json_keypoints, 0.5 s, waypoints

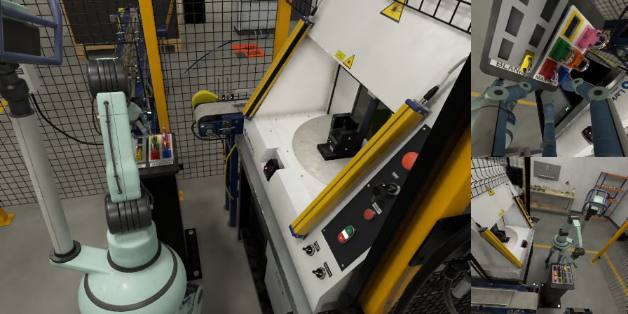R 415 172 147, 12 -28 -95, 38 -87 31, 47, tips 0 -31 147, 28 16 147, -27 16 147. Base. Camera -564 -414 929, 75 14 -64, 20 -98 2
{"arm": {"points": [400.8, 205.5, 261.0, 402.4, 200.7, 136.6, 427.8, 142.4, 157.1], "thumb": [0.0, -31.3, 146.8], "index": [27.7, 15.7, 147.1], "middle": [-26.9, 15.5, 147.1]}, "base": [0.0, 0.0, 0.000]}

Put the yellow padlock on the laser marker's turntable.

{"arm": {"points": [373.9, 268.4, 252.4, 381.3, 250.4, 129.4, 405.7, 194.7, 157.2], "thumb": [0.0, -31.4, 146.7], "index": [27.8, 15.7, 147.0], "middle": [-27.1, 15.5, 147.0]}, "base": [0.1, -0.2, 0.000]}
